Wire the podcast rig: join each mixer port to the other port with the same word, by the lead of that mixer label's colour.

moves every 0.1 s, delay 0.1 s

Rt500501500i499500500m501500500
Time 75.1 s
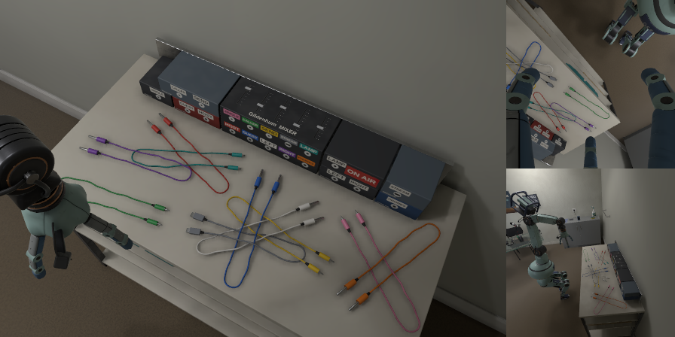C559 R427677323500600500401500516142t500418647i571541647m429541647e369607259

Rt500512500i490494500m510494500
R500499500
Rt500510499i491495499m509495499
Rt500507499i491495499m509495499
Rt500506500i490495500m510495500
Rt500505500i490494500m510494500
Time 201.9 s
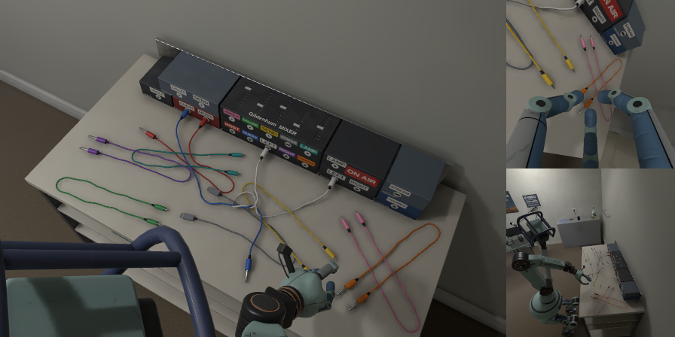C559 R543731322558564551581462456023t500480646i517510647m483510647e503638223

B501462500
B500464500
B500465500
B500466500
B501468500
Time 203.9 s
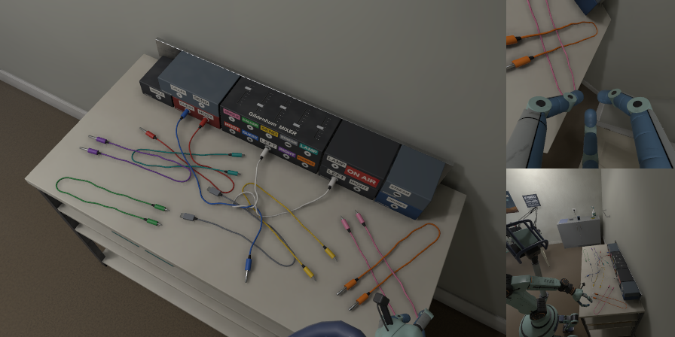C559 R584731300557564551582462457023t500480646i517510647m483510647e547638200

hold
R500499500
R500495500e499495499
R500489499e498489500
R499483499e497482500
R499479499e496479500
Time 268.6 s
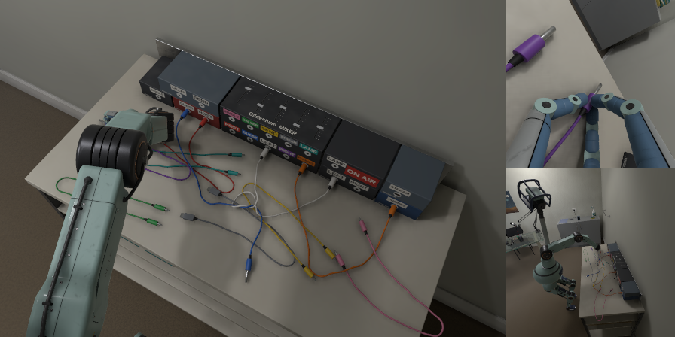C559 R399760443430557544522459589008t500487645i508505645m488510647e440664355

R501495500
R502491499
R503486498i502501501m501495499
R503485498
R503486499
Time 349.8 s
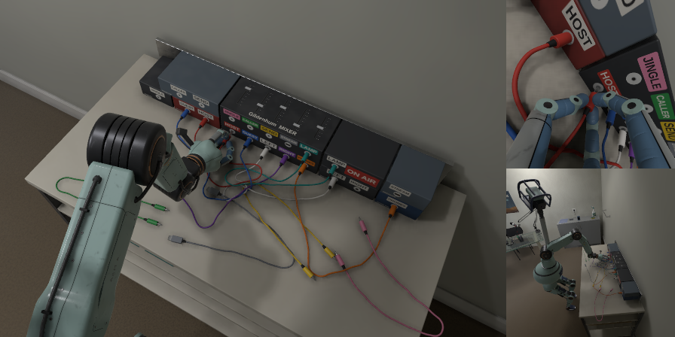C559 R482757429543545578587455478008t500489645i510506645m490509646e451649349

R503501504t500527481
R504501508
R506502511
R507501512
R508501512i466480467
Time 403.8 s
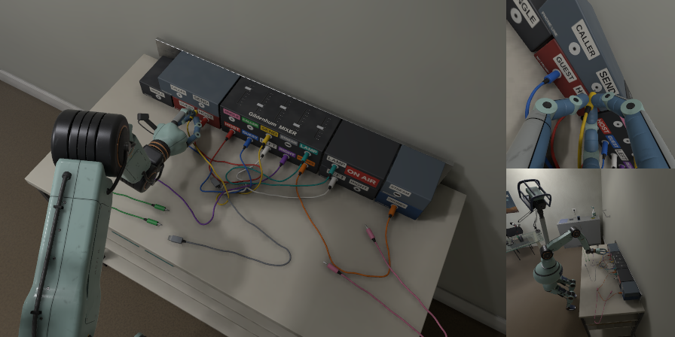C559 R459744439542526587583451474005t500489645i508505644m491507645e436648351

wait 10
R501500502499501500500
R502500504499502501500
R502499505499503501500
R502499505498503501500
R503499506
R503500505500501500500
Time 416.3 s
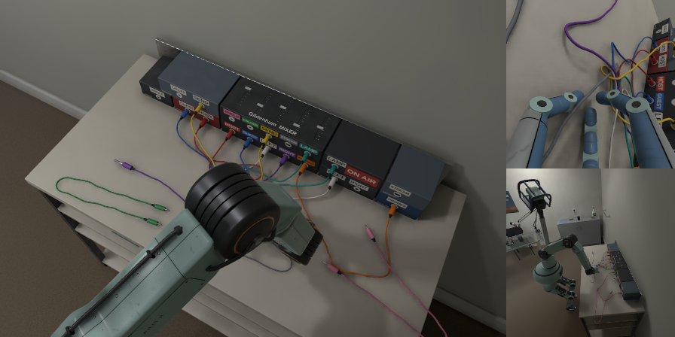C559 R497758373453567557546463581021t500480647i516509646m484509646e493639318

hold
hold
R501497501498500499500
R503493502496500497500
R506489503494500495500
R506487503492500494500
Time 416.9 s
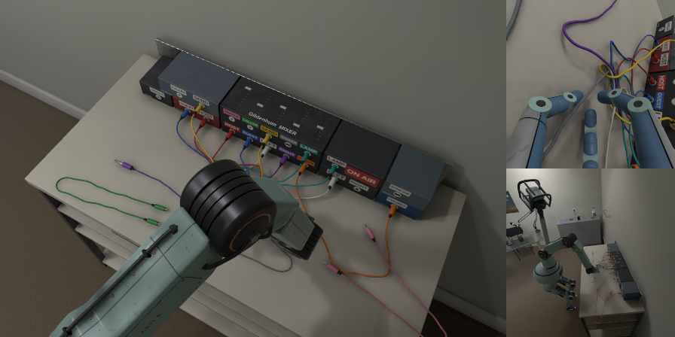C559 R498756374455571555545465582024t500480647i517510646m483510647e492637318

R506487503493500495500
R504491502495500496500
R503496501497500498500
hold
hold
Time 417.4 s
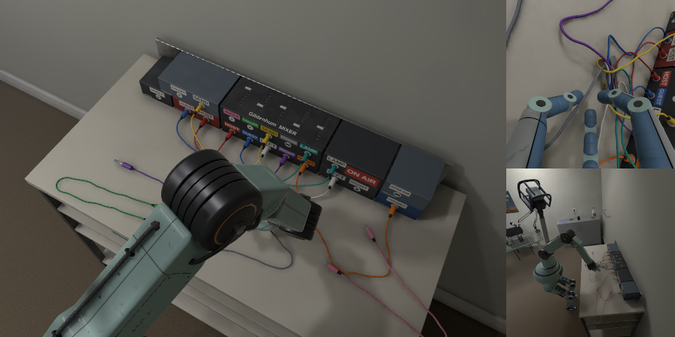C559 R500752374461579548542469585024t500480647i517510646m483510647e487630318

hold
Rt500505500i496498500m505498500
hold
Rt500505500i496498500m505498500
Rt500503499i497498499m503498499
Rt500507497i492495496m509494495
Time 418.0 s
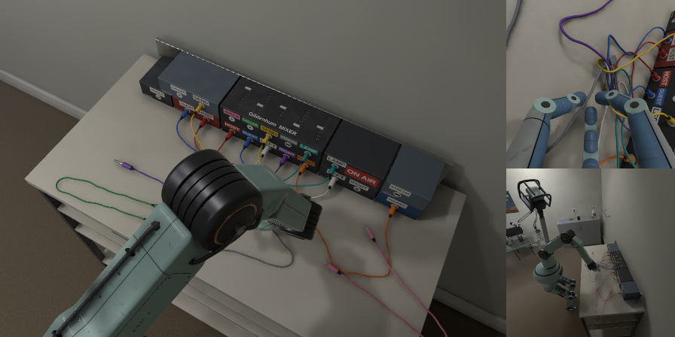C559 R500752375461579548542469585014t500485647i513508646m487508647e487630318

Rt500501500i499499500m500499500
hold
Ri503502502
hold
hold
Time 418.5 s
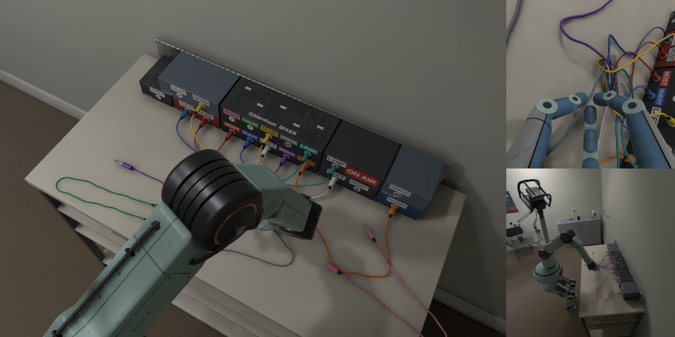C559 R500752375461579548542469585011t500486647i512507646m488506646e487630318

Rt500502499i499499499m502499499
Rt500505498i494497497m506497497
Rt500501500i499500500m501500500
Rt500503499i497498499m504498499
Rt500505498i494496497m507496497
Rt500506497i493496496m508496496
Rt500505498i493496497
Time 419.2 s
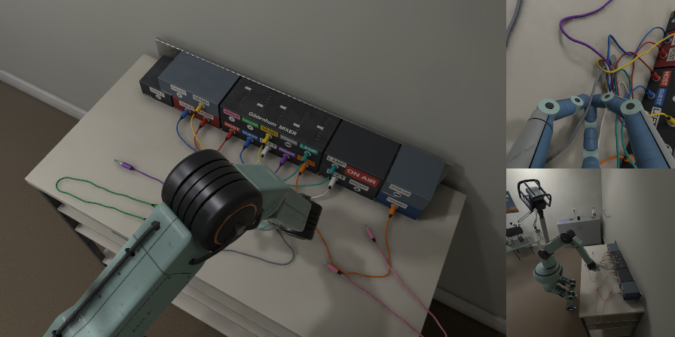C559 R500752375461579548542469585002t500490645i508505645m493504645e487630318

Rm505497497
hold
Rt500505498
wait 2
R501500499
R502501497t500504498
R504503493m504497498
R505504491i495497497
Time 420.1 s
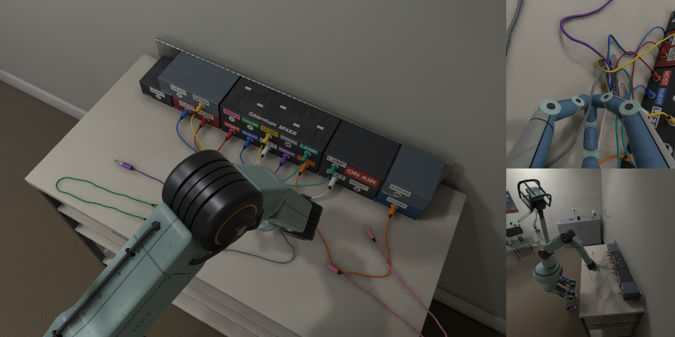C559 R501752374461579548542469585000t500492645i507504645m494503644e487630317

R506504490m504498498
R507503490t500503499
R507504489i496497498
R507504489m503498498
R507504489m503498499
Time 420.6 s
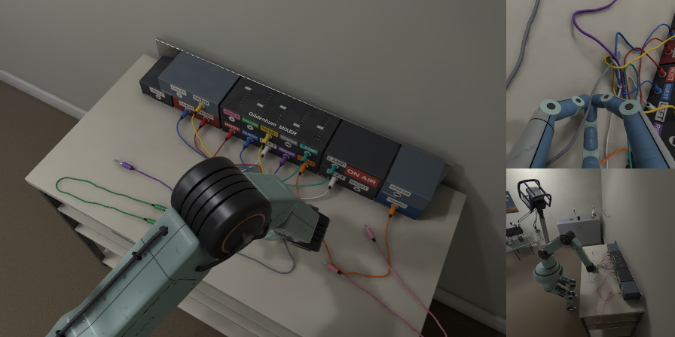C559 R504754369461578548542469585000t500492646i508505645m494504645e490631315

R507504490t500502499i497498498m502499499
R505503493i497498499m501499499
R503501496t500501500i498499500m501499500
R502500498i499499500m500499500
Rm500500501
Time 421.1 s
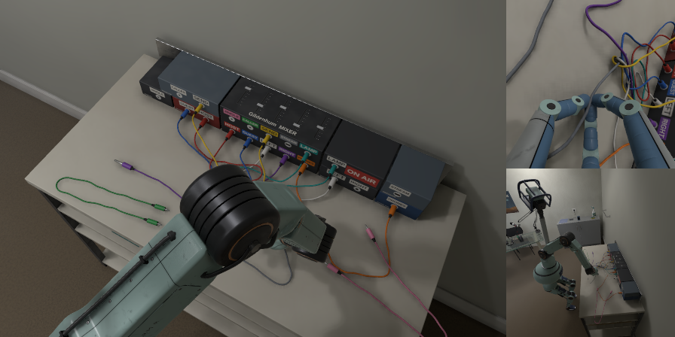C559 R507756364461579548542469585001t500491646i508505646m494504645e493633313

hold
R500500500
hold
R501500499t500501500i499499500
R501500497
R503500495
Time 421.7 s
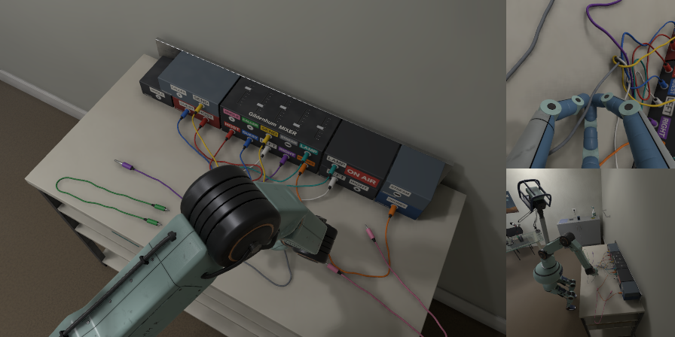C559 R508756364461579548542469585002t500490647i508505647m493504646e493633313

R504500494t500502499
R504501493
R505501492
R505500491
R505500491
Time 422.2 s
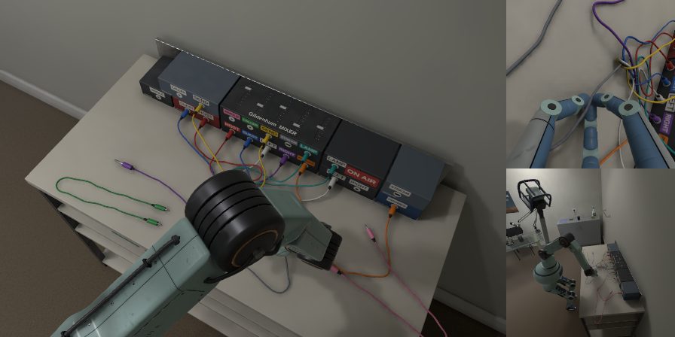C559 R510756361461579548542469585002t500490647i508505647m493504646e494633312

R505501491
R505501491
R505501492
R505501492
R504500494
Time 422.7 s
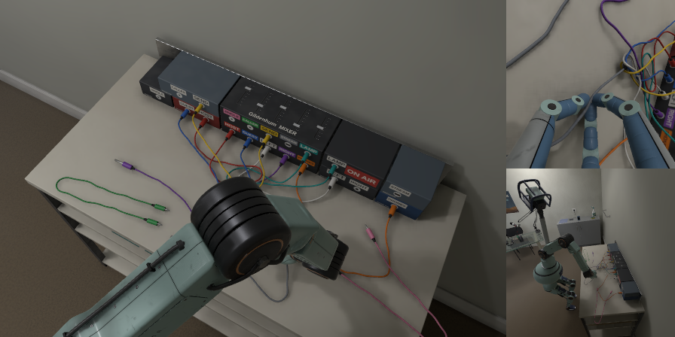C559 R512756356461579548542469585003t500490647i509506647m493504646e496633309

R502500496
R501500498
hold
hold
hold
R501500499
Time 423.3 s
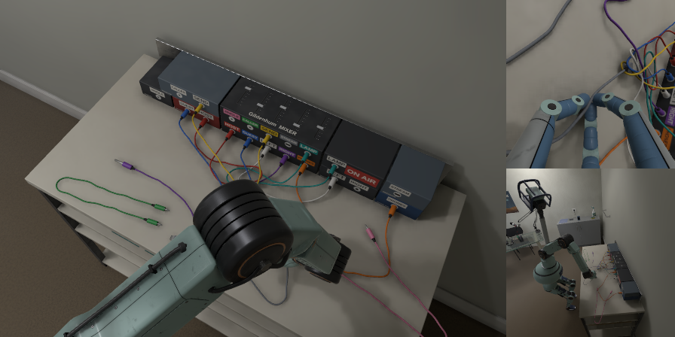C559 R513756355461579548542469585003t500490647i509507647m493504646e497633308

R502500497
R504500495
R505500493
R506500492
R507500491
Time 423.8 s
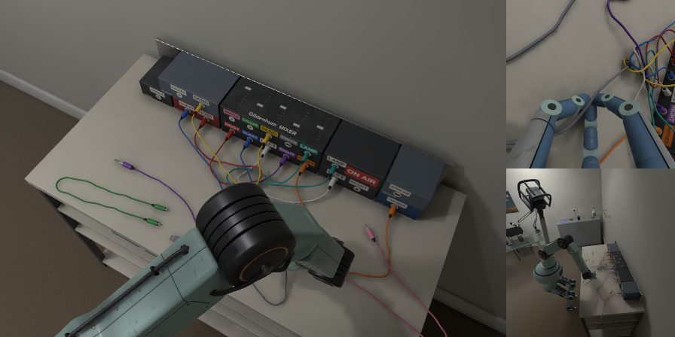C559 R515757352461579548542469585002t500491647i509506647m493504646e498634307

R507500491
R507500491
R507501491
R507501492
R506500493
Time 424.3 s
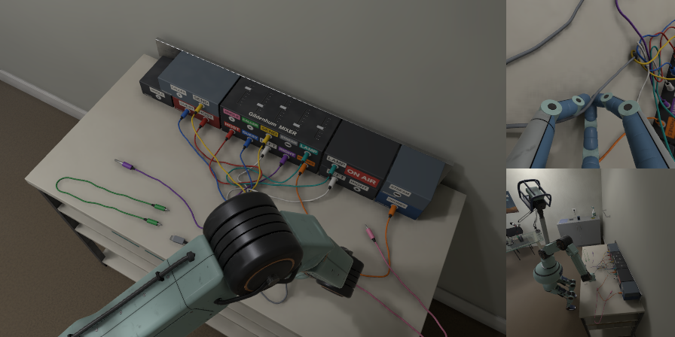C559 R519757348461579548542469585001t500491647i508505647m493504646e500634304

R506500493
R504500494
R503500496
hold
hold
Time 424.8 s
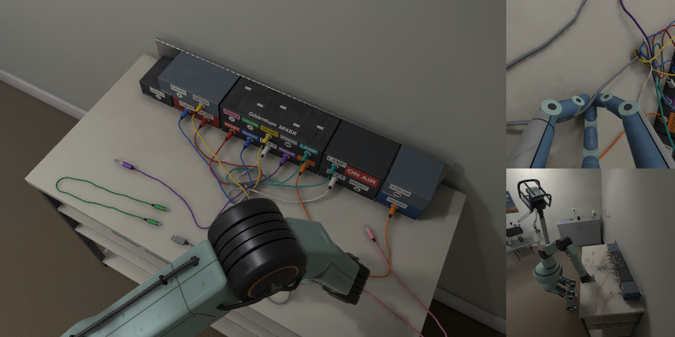C559 R521757345461579548542469585002t500491647i508505647m493504646e502635303

hold
hold
hold
hold
hold
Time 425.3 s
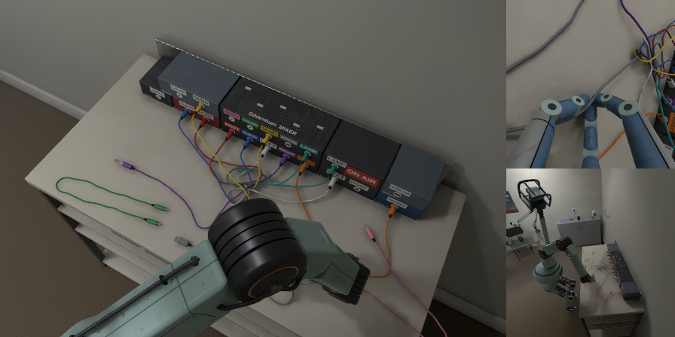C559 R521757345461579548542470585002t500491647i508505647m493504646e502635303

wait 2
Rt500499500i501500499m498501500
Rt500495500i504502500m495503500
Rt500493500i506503500m493504500
Rt500493500
Rt500496500
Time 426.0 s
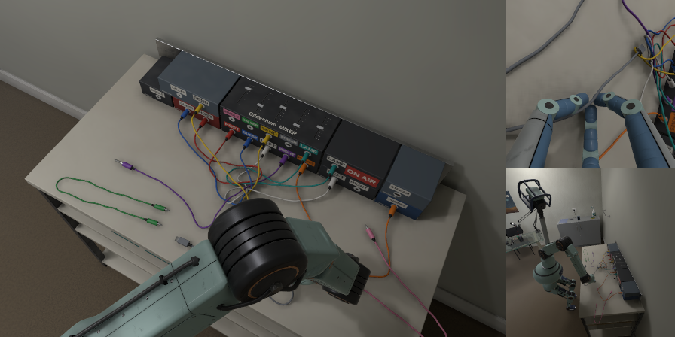C559 R521757345461579548542470585009t500487647i511507647m489506646e502635303

hold
Rm499501500
hold
R500499500502500501500
R501498500505500503500
R501497501508500506500
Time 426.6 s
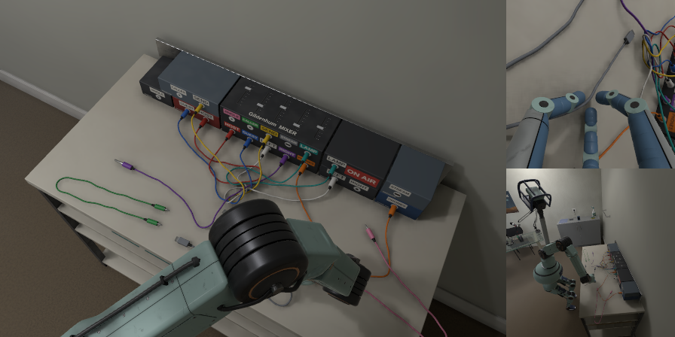C559 R521756345460577549543468585017t500483647i514508647m486509646e502635302

R502497501511500508500
R502496501512500509500
R502496501512500510500
R502496501513500510500
R502496502512500509500
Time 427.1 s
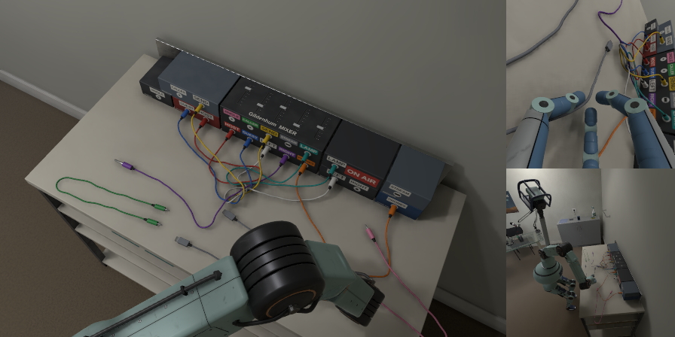C559 R522754346448558563548460578018t500483647i514508647m486509646e508643299

R501497501510500507500
R501498501507500505500
R500499500504500503500
hold
R500500500
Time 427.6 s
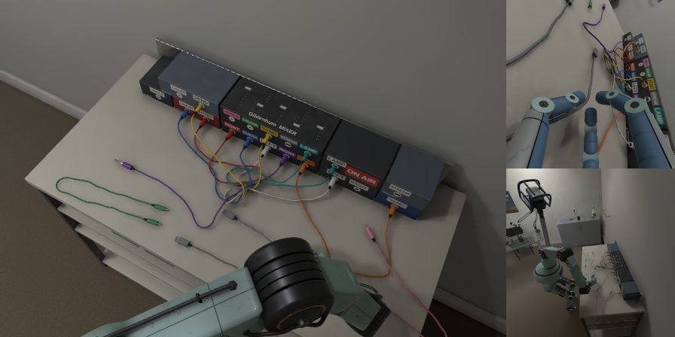C559 R522752347443544569553455572018t500483647i514508647m486509646e513652296

Rt500503500i498499500m502498500
Rt500503499i495497498m503498499
Rt500503500i498499500m502498500
Rt500503499i496498498m503498499
Rt500501501i501500501m500500501
hold
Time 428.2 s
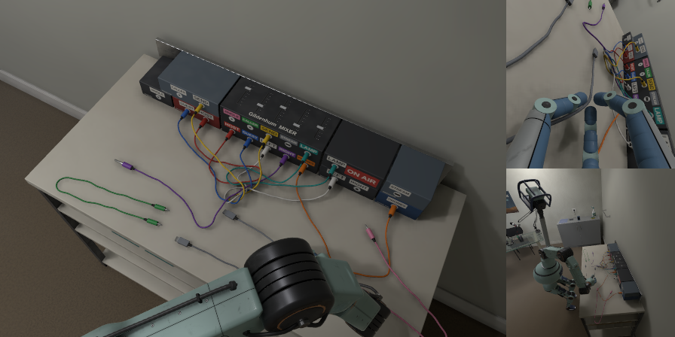C559 R522752347443544569553455572011t500486646i511507646m488507646e513652296

hold
hold
hold
R499500500499500499500t500490500i508505500m492505500
R498500501497499498500t500487500i511507500m489506500
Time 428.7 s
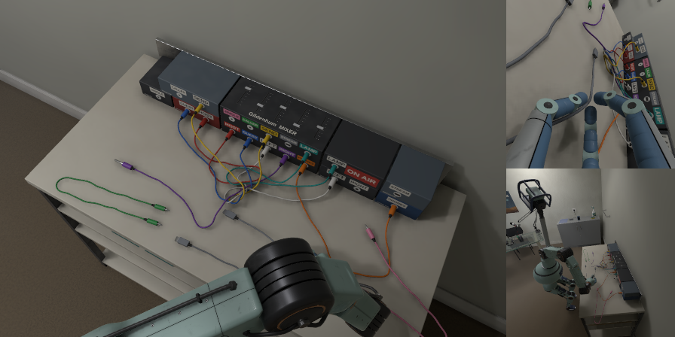C559 R522752347443544569553455572012t500486647i512507647m487507647e513652296

R496500501495498497500
R495500501494498495500
R494500502493498494500t500498499
R493500502493497494500m499501500
R493500501493497493500
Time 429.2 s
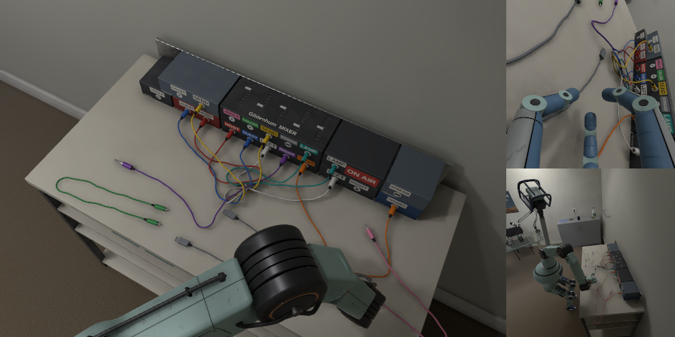C559 R520753347445555563547458578037t500473647i523513647m477513647e510646299

R494500501492497493500
R493499501492497494500
R493499503493497494500
R490498506493498494500
R487495510494498495500t500504501i496497500m505497500
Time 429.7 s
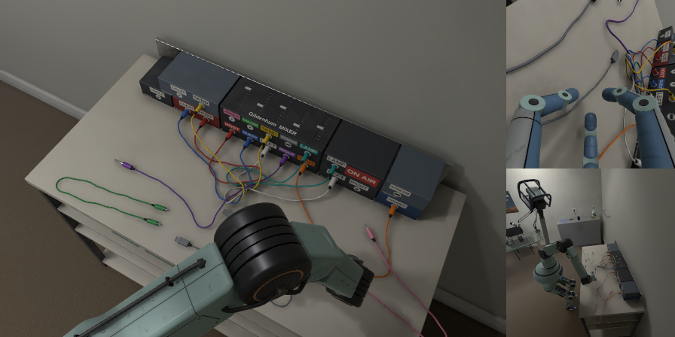C559 R516753348450570551537464585038t500473646i523513647m477514647e503638302

R482490517497498498500
R477487524499497500500t500505500
R476492526502495503500t500504498i495497498m505497498
R478498526506492507500t500502500i499500500m501500500
R481503522508491509500
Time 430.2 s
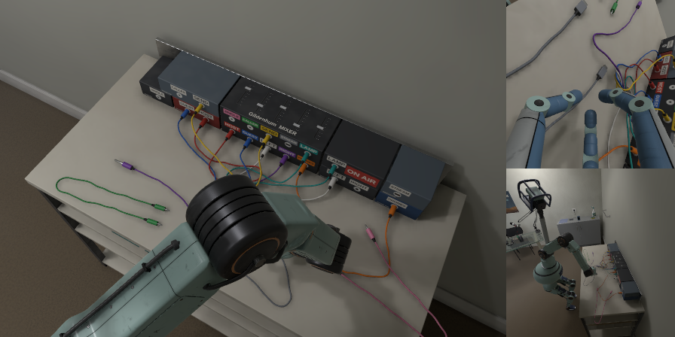C559 R504749359447571547531465588025t500479646i518510646m483510646e495631309

R484506519508490509500
R489506514506492508500m499500500
R493504509504495505500
R496502504503498502500
hold
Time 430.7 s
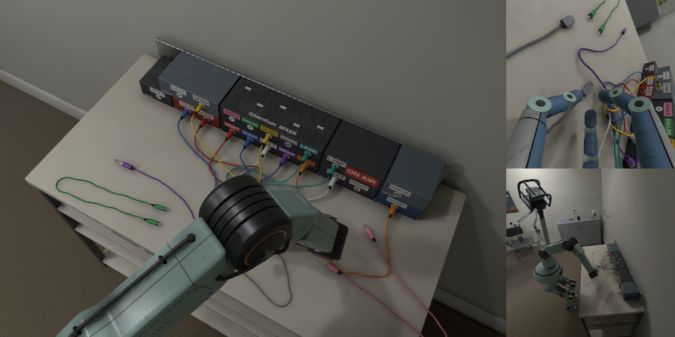C559 R497751366432558545524460588026t500479647i518511647m482511647e498642315

hold
hold
R496502504
R491505508
R486510513
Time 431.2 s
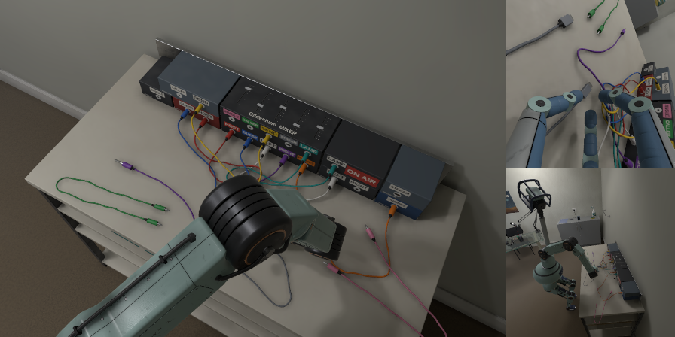C559 R496751367432558545524459588026t500479647i518511647m482511647e498643316

R483513515
R486514512500500501500
R492514507
R497511503500500500500
R498507501t500506500i494497500m505497500
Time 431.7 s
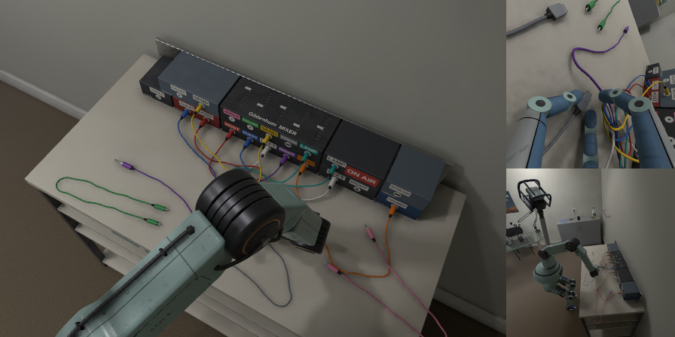C559 R489758373431557545524459588026t500479647i518511647m482511647e496648321

R499505500i491495500m509495500
R500505500t500505500i495497500m506496500
Rt500499500i495497500m499499500
Rt500502499i497498498m503495497
Rt500502499i497498497m504494497
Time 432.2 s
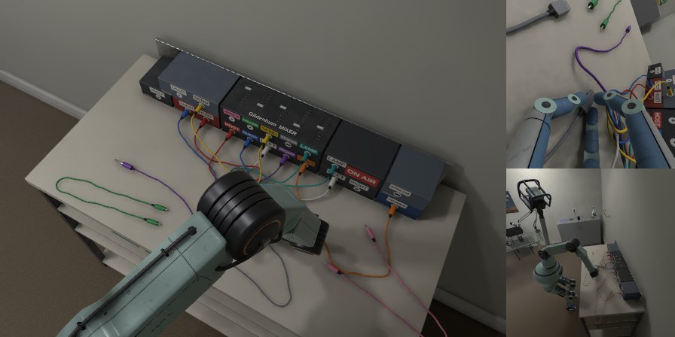C559 R489760373431557545524459588014t500485646i511507647m486510647e496649321

hold
R500501500
R501498500
R501494500
R502490499
R503486497
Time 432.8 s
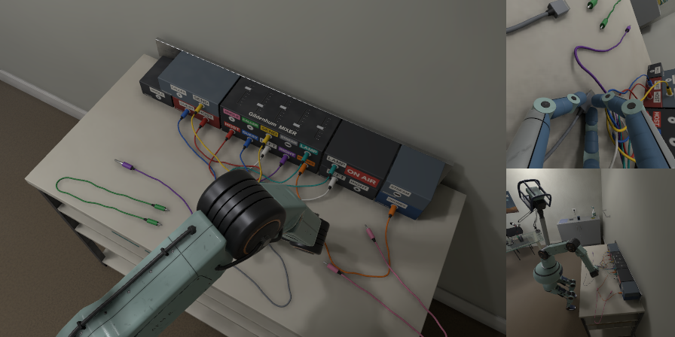C559 R489759373431557545524459588012t500485647i509505644m487509647e496648321

R505484497
R505487497
R504491497
R503495498
R501498500
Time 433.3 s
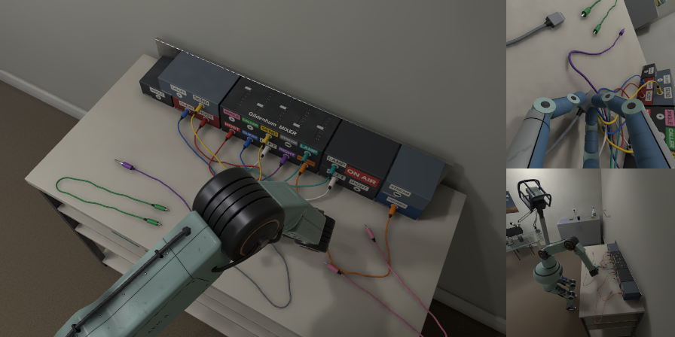C559 R491752372432557545524459588012t500484647i509505644m487509647e495643319

hold
hold
R501499500500503500500
R502497500500506500500
R504494501501511500500t500504498m502495498
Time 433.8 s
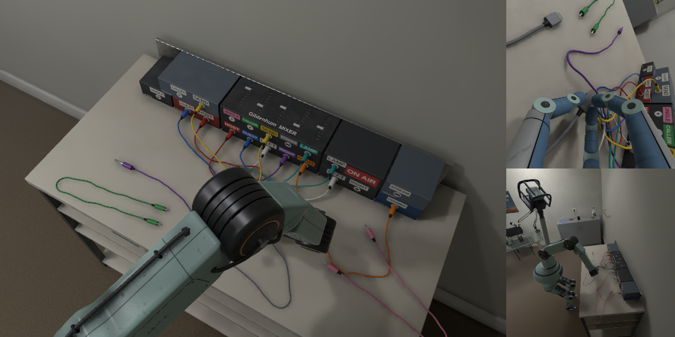C559 R492751372433557547527459587012t500484647i509505644m487509647e495643319

R506492502501516501500
R508491502500518501500
R508492503500519501500
R508492505501519500500
R509493507501519500500
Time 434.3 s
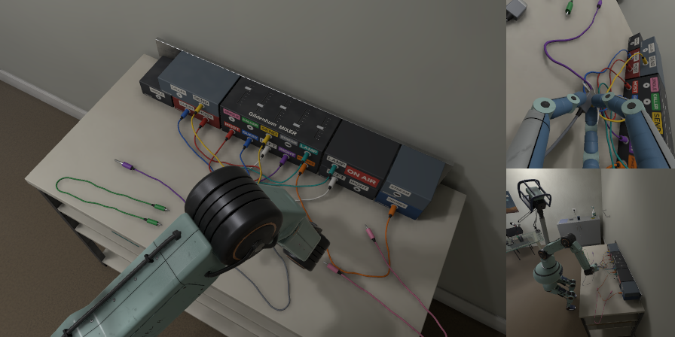C559 R496747374450556566553459575012t500485646i509505644m486509647e494636315

R509494510500519500500
R509495511500519500500
R509495512500520500500
R510495512500520500500
R509495512500519500500
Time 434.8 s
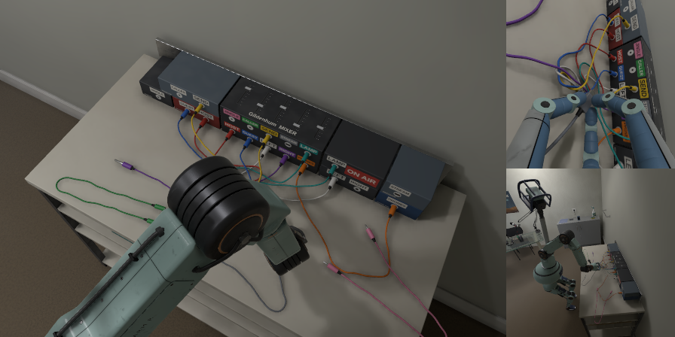C559 R502744380477555580576459551012t500485646i509505644m486509647e489629315

R509496512500519500500
R510496513500519499500
R510497514500520499500
R511498517500520500500i499499500m504494497
R512500520500519500500t500505498i498499500m505494497
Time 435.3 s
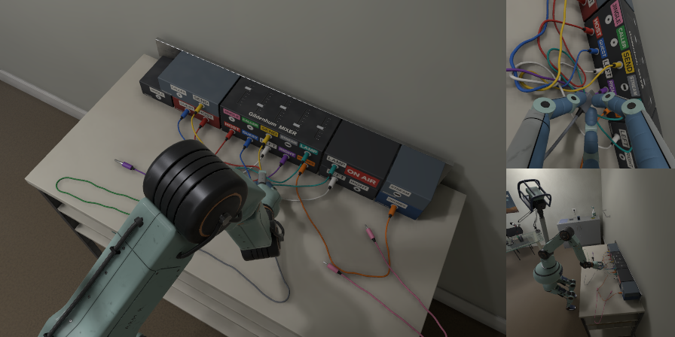C559 R508742387507555583589459520012t500485646i509505644m486509647e482626318

R513501523500519500500i498499499m506494497
R513502523499520499500t500506498i497499499
R513503524500519499500m506493496
R513504525500516500500t500506497
R513507525500512500500
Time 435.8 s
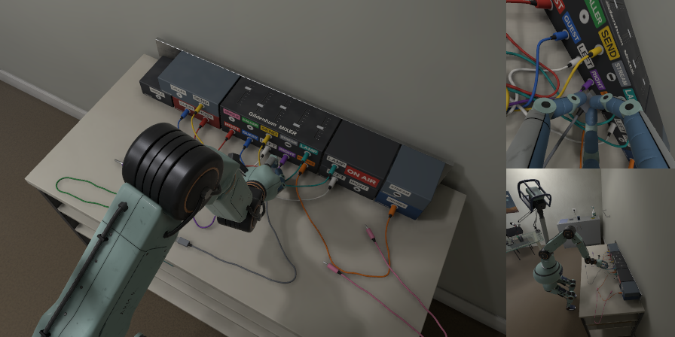C559 R515743399535556576590459489009t500485647i505504643m487509646e474627326

R512510524500508500500
R510513519500504499500
R508514514
R504511508t500505498i501500500m506495497
R502507504t500503499i503501502m503497499
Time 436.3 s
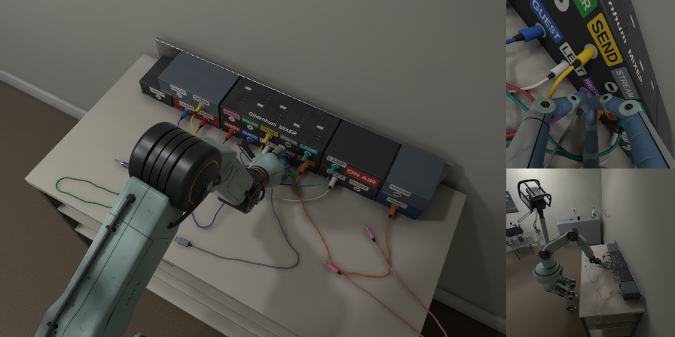C559 R521749410542556572589458480008t500485646i505504643m487509646e473636333

R501503502
Rt500504499
Ri501500500m503495498
hold
R500501500500501501500
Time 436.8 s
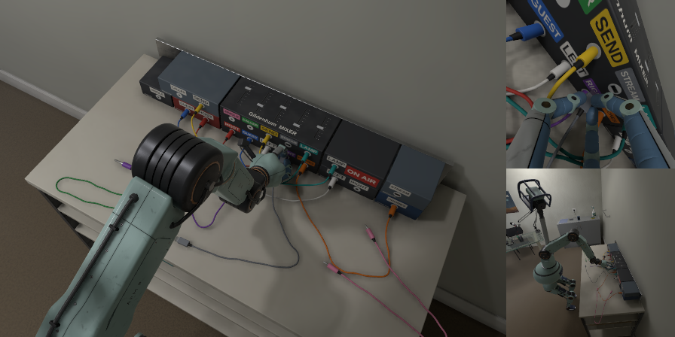C559 R521750411542556572589458480010t500485647i508504645m488510647e473638334

R500503499501501504500t500505498i499500500m505495498
R501504499502502508500
R502505499503502510500
R501505499503502509500m504494497
R501504499
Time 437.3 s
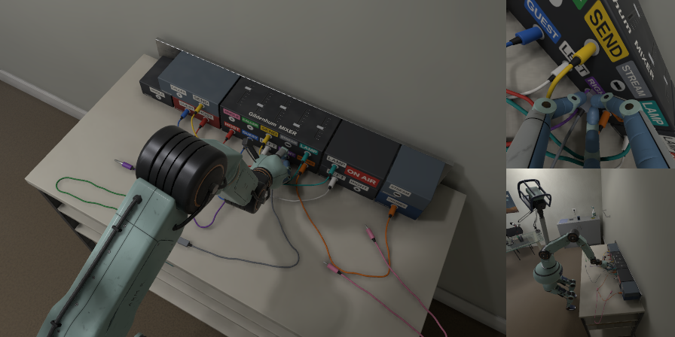C559 R521752410537558572592470477009t500485647i507504645m489510647e475638334

R500502500501499500500t500505498
R500503500502498495500t500503498i502501500m501495498
R500505500502497492500t500500499i505503501m498498500
R500507500502495490500t500498500i508504502m495499501
R500509499502495489500t500501500i502501502m497497501
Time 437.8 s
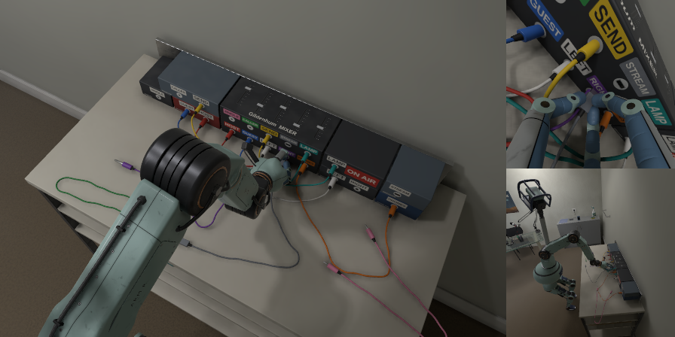C559 R521753410538554575591466478012t500484646i510506645m489511646e476641334

R500507500502496491500t500504499i496498499m502494499
R500504500502497494500t500508497i490495496m508493496
R500503499t500509496i488493494m511491494
Rt500509496i490494494
Rt500509496
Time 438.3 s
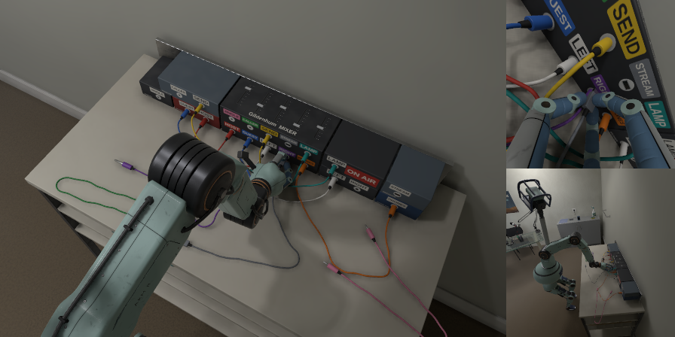C559 R521755410540547579588456482011t500485646i509506646m489510646e478645336

R500502500
R499498498
R498493497
R498489497
R498488497t500506497i496497498m506493496
